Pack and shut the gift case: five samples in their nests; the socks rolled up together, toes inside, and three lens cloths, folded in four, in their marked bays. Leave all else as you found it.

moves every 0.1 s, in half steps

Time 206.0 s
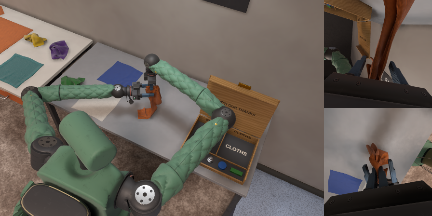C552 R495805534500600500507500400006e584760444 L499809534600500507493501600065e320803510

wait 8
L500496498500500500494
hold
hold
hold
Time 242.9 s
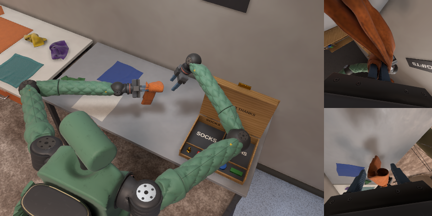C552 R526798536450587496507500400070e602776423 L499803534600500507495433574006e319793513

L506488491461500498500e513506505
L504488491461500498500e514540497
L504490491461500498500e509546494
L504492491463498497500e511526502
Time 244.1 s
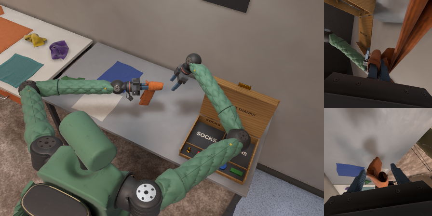C552 R526798536450587496507500400070e602776423 L499800534600501507493511599006e319794512

L503488493461498498500
L503490495461498498500
L503490495463500497500
L503492495461500498500
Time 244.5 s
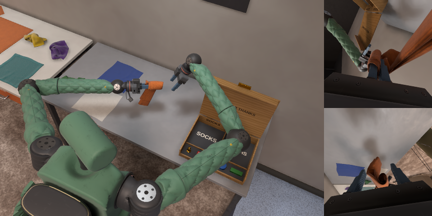C552 R526798536450587496507500400070e602776423 L499799534600501507493538592006e319791513

L501490496461500498500
L501490496463500497500
L501490496463500497500
L503490495461500498500
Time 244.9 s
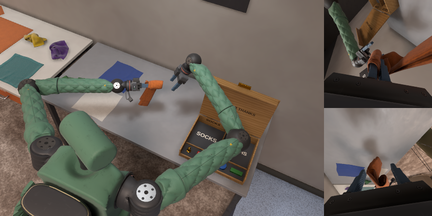C552 R526798536450587496507500400070e602776423 L499797534600501507494563578006e319791513

L504490497463500497500
L502492498463500497500
L501492496463498497500
L501490496461498498500
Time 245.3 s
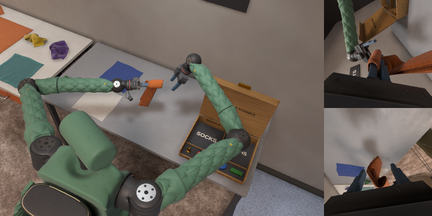C552 R526798536450587496507500400070e602776423 L499796534600501507495579561006e319790513

L501490496461500498500
L502488498460500496500
L502490498462500496500
L501492496463500497500
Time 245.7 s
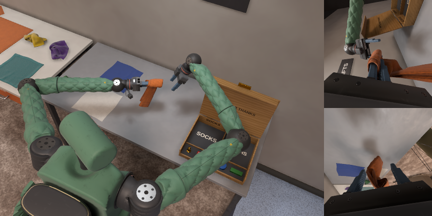C552 R526798536450587496507500400070e602776423 L499795534600500507497594533006e319790513

L501492496463500497500
L502490498463500497500
L502490498463500497500
L502490498469500498500
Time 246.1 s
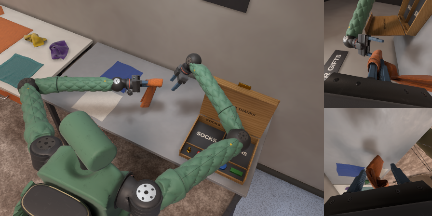C552 R526798536450587496507500400070e602776423 L499794534600500507499600506006e319789513

L501494496477500499500
hold
L502496498496500501500
hold
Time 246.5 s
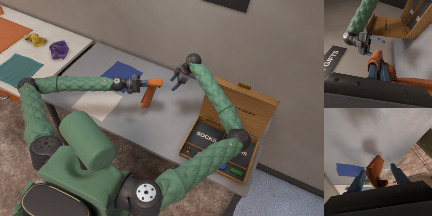C552 R526798536450587496507500400070e602776423 L499793535600501507499600499006e319789513

hold
hold
hold
hold
L500496498
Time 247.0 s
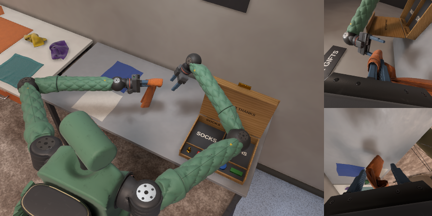C552 R526798536450587496507500400070e602776423 L499793535600501507499600499006e319788513

hold
hold
hold
hold
hold
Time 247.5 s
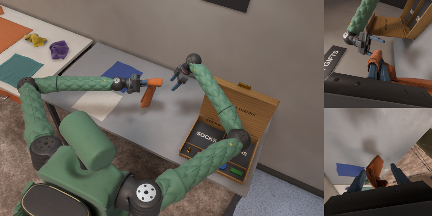C552 R526798536450587496507500400070e602776423 L499793535600501507499600499006e319788513

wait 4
L502496498498500498500
L502496498494500499500
L502496498490500500500
L500494498484500499500
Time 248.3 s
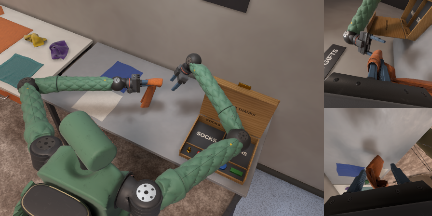C552 R526798536450587496507500400070e602776423 L499793535600501507500600495006e319788513

L499496496479500498500
L501496496473498497500
L502494498469498498500
L502492498465500497500
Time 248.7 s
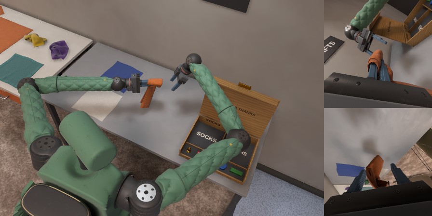C552 R526798536450587496507500400070e602776423 L499793535600501508501597476006e319788513

L502492498459500498500
L502494498454500497500
L502492498448500496500
L502494498444500497500
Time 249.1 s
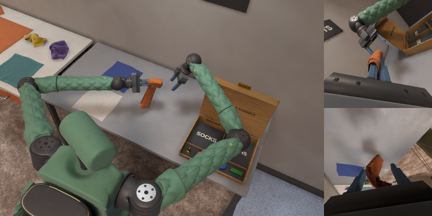C552 R526798536450587496507500400070e602776423 L499792535600501507503584446006e319788513

L500492498442500496500
L500492498440500496500
L500492498434498495500
L502490498430498496500
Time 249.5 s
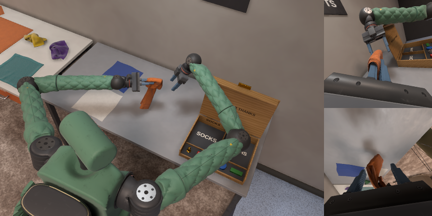C552 R526798536450587496507500400070e602776423 L499791535600501507506553415006e319787513

L502492498427500495500
L502490498425500495500
L502490498423500495500
L501490496423498495500
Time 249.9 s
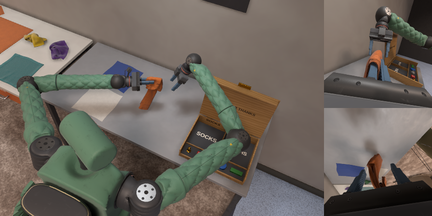C552 R526798536450587496507500400070e602776423 L499790535600502507507508401006e319786514

L501490496421498494500
L502490498419500494500
L502488498417500495500
L501488496417500495500
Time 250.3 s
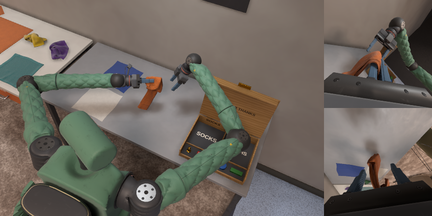C552 R526798536450587496507500400070e602776423 L499788536600502507506446416006e319785514

L501490494415500495500
L503490493417500495500
L504490491419500494500
L504490491419500494500e513494505
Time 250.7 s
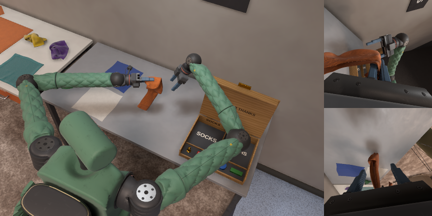C552 R526798536450587496507500400070e602776423 L499787535600502506504407463006e319783514

L502488491420498496500e512488508
L503488493422498496500e511498506
L501488496423500495500
L502492498423500495500
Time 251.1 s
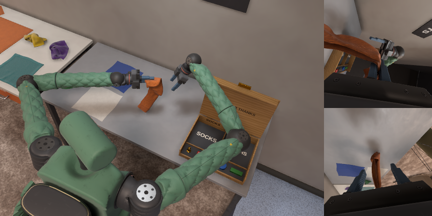C552 R526798536450587496507500400070e602776423 L499785535600502505501402520006e319782514

L500488500428498497500
L501492496428498497500
L503490493434498495500
L502490491436498495500
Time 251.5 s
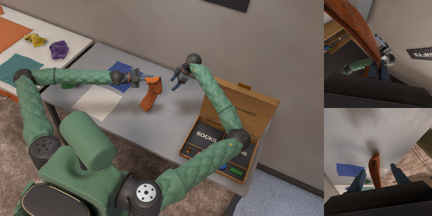C552 R526798536450587496507500400070e602776423 L498784536600501505497424566006e319773515

L504492491440500496500
L504490491444500497500
L504488491449500498500
L504492491453500498500
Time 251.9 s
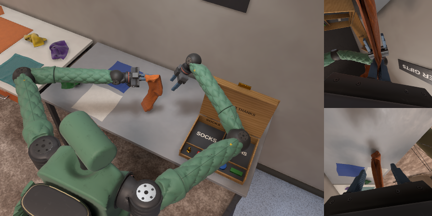C552 R526798536450587496507500400070e602776423 L498782536600501505496457590006e319769515

L504492491456500497500
L504494491461500498500
L502494491465498499500
L502494491471498498500
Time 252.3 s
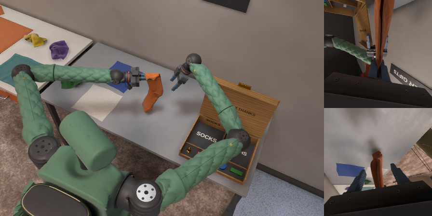C552 R526798536450587496507500400070e602776423 L498781536600501505495485599006e319766515

L503494493477500499500
L505494493482500500500
L504496491485502499500e511642496
Le511592502
